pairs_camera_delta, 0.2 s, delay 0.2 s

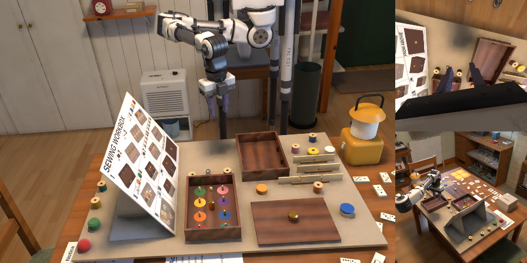R 71 -72 1118, 9 82 56, 91 -30 30, 38. Base. Camera 789, -9 -82 -56

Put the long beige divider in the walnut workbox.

position x=+81 y=+57 z=-27 rotation rx=-2.4 ry=-17.9 rz=-12.6 grip=-17 | base forward=+0 left=+0 turn_left=+0.0
